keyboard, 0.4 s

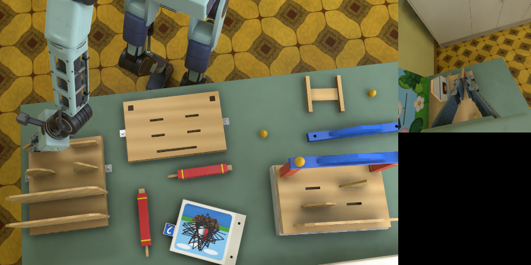R -466 1094 246, -63 78 -8, -13 0 99, 5. Camera 1194, 0 97 25, 100 0 0

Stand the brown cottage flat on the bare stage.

> r14 x5
